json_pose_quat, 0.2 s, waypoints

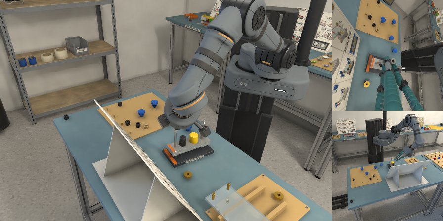R 397 -207 171, -63 -29 -72, -66 -30 69, 20. Base. Camera 1089 20 678, -79 -30 -54, -37 93 2
{"arm": {"position": [0.397, -0.207, 0.171], "rotation": [0.315, 0.780, -0.502, -0.200], "gripper": 0.020}, "base": [0.000, 0.000, 0.000]}

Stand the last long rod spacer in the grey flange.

{"arm": {"position": [0.397, -0.207, 0.167], "rotation": [0.312, 0.781, -0.504, -0.196], "gripper": 0.014}}
